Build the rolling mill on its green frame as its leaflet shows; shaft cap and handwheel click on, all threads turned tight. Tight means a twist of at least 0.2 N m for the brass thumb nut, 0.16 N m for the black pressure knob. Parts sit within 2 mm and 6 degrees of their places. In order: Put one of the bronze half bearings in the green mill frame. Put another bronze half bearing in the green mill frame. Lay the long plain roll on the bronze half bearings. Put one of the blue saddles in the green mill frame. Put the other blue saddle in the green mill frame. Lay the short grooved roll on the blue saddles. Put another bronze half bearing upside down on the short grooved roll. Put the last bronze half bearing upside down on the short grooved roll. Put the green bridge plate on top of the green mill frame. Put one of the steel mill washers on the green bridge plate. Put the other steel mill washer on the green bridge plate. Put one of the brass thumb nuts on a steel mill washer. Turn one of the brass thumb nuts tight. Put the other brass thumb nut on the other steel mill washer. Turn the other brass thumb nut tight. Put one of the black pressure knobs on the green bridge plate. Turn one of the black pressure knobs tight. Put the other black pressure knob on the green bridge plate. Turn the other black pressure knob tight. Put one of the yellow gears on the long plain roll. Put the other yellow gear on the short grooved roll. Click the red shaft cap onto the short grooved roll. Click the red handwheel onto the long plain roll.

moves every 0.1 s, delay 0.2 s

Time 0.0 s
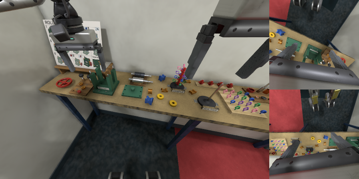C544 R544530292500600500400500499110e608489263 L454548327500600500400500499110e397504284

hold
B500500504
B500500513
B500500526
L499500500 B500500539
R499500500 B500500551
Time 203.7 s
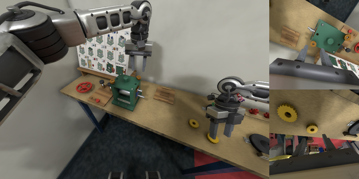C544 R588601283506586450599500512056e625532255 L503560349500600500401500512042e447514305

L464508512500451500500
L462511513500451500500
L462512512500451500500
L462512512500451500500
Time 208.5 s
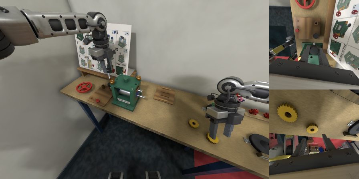C544 R588601283506586450599500512056e625532255 L464567357500600500549500587028e421509300

L517493491499466499500
L510505495499472500500
L505510498500481500500
L502509499500489500500
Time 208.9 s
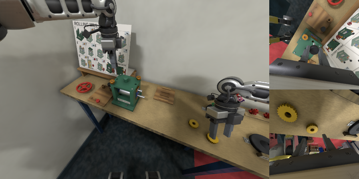C544 R588601283506586450599500512056e625532255 L475557351500600500494500600028e425502299

L500505500500494500500
L499502500
hold
L500500500
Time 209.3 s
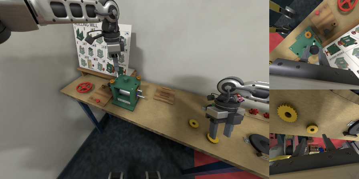C544 R588601283506586450599500512056e625532255 L476561351500600500474500597028e426503299

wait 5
L497505499
L495510499
L496513499
L499513499
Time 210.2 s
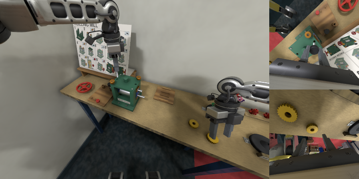C544 R588601283506586450599500512056e625532255 L476561351500600500474500597028e425503299

L500512500
L500510500
L500506500
L500502500
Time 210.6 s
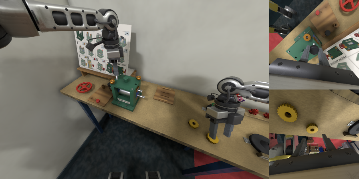C544 R588601283506586450599500512056e625532255 L475567350500600500474500597028e424505299

hold
L500501500
L500501500500504500500
L500501500500524500500
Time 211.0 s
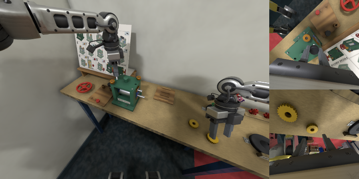C544 R588601283506586450599500512056e625532255 L475568350500600500474500597028e424506300

L500501500500547500500e498503500
L500501500500559500500
L500501500500561500500
L500501500500561500500
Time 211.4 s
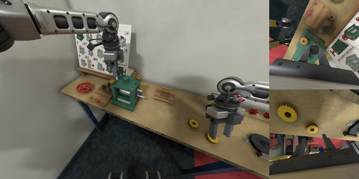C544 R588601283506586450599500512056e625532255 L475568350500600500519500598028e423507300

L500501500500562500500
L500501500500562500500
L500501500500561500500
L500501500500561500500
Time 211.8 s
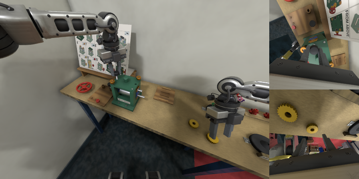C544 R588601283506586450599500512056e625532255 L475568350500600500589500546028e422510301

L500501500500561500500
L500501500500561500500
L500501500500561500500e499503500
L500501500500561500500
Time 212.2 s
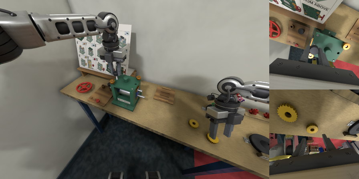C544 R588601283506586450599500512056e625532255 L475568350500600500592500460028e422513301

L500501500500562500500
L500501500500562500500
L500501500500561500500
L500501500500561500500
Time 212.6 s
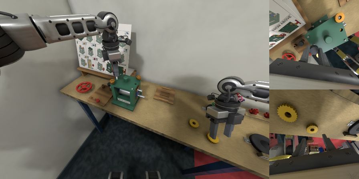C544 R588601283506586450599500512056e625532255 L475568350500600500526500403028e421514301

L500501500500561500500
L500501500500561500500
L500501500500561500500e499502500
L500501500500561500500
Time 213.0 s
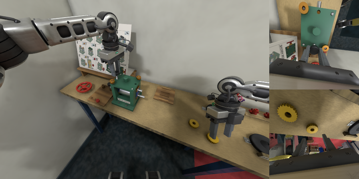C544 R588601283506586450599500512056e625532255 L475568350500600500441500419028e421517302

L500501499500561500500
L500501499500562500500
L500501499500558500510
L500501499500536500509
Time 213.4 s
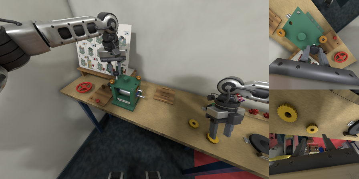C544 R588601283506586450599500512056e625532255 L475568350500600500400500495028e421518302

L500501500500514500500
hold
L500499500500496500500
L500499500500475500500
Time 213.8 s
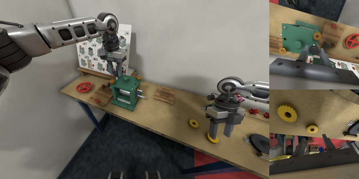C544 R588601283506586450599500512056e625532255 L475569350500600500408500539037e421519302

L500500500500453500500e500494499
L500500500500442500500
L500500500500440500500
L500500500500440500500
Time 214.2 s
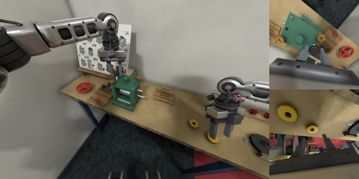C544 R588601283506586450599500512056e625532255 L474569350500600500400500494037e421519302

L500500500500440500500
L500500500500440500500
L500500500500439500500
L500500500500439500500
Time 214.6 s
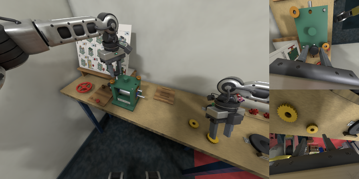C544 R588601283506586450599500512056e625532255 L474569350500600500441500419037e421517302

L500500500500440500500e501493499
L500500500500440500500
L500499500500440500500
L500500500500440500500
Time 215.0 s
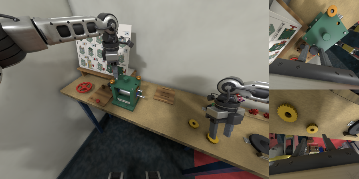C544 R588601283506586450599500512056e625532255 L474569350500600500525500403037e421516302

L500500500500440500500
L500500500500440500500
L500500500500440500500e502491498
L500500500500440500500
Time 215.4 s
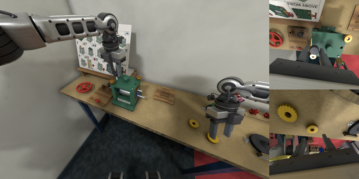C544 R588601283506586450599500512056e625532255 L474569350500600500591500458037e421514301

L500499500500440500500
L500500500500440500500
L500500500500440500500
L500500500500440500500
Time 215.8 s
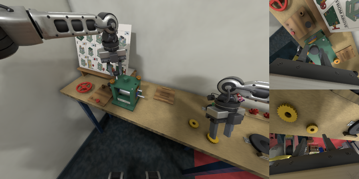C544 R588601283506586450599500512056e625532255 L474569350500600500590500543037e422510301

L500500500499439500500
L500500500499439500500
L500500500500443500500
L500500500500459500500
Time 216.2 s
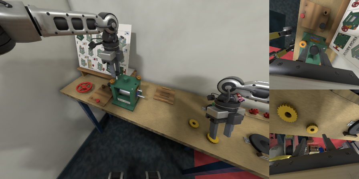C544 R588601283506586450599500512056e625532255 L474569350500600500524500597037e423508300

L500500500500477500481
L500500500500490500500
hold
hold
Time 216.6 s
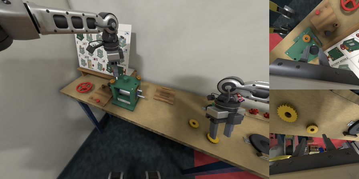C544 R588601283506586450599500512056e625532255 L474569350500600500473500596028e423506300

L500500500500504500500
L500500500500525500500
L500500500500548500500
L500500500500559500500e498505501
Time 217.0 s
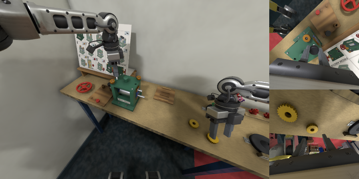C544 R588601283506586450599500512056e625532255 L474569350500600500477500597028e423506300

L500500500500561500500
L500500500500561500500
L500500499500561500500
L500500499500561500500
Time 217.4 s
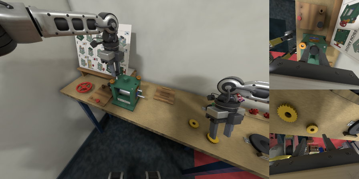C544 R588601283506586450599500512056e625532255 L474569350500600500558500581028e423509300

L500500499500562500500
L500500499500562500500
L500500499500562500500e498503500
L500500499500561500500
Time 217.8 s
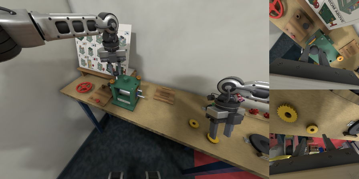C544 R588601283506586450599500512056e625532255 L474569350500600500600500505028e422512301

L500500499500561500500
L499500499500561500500
L499500499500562500500
L499500499500562500500
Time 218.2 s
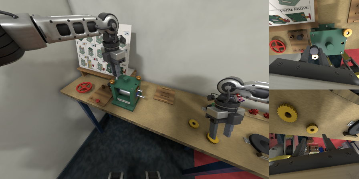C544 R588601283506586450599500512056e625532255 L475569350500600500566500425028e421514301

L499500499500561500500
L499500500500561500500
L499500500500562500500
L499500500500562500500e500500500
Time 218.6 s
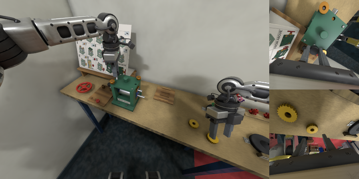C544 R587601283506586450599500512056e625532255 L475569350500600500483500402028e421516302

L499500500500561500500
L499500500500561500500
L499500500500561500500
L499500500500561500500
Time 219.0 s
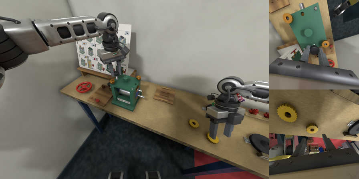C544 R587601283506586450599500512056e625532255 L475569350500600500412500452028e421517302

L500500500500557500510
L500500500500537500509
hold
hold
